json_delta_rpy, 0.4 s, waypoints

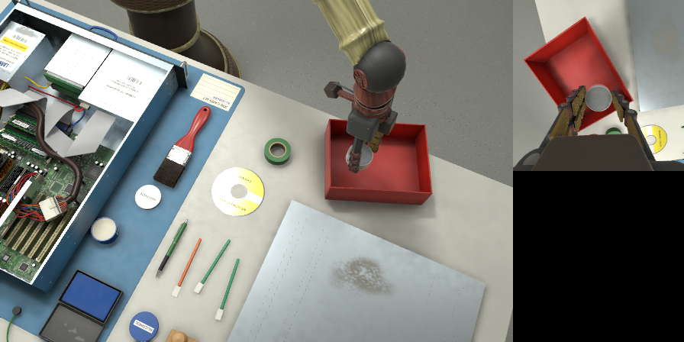R 863 253 109, 11 8 -99, 61 -80 0, 53. Camera 1207 -136 1032, -38 16 -91, 35 94 2

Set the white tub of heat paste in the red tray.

{"arm": {"position": {"x": -2.8, "y": 0.7, "z": -27.3}, "rotation": {"roll": 0.0, "pitch": 0.0, "yaw": 0.5}, "grip": 0.37}}
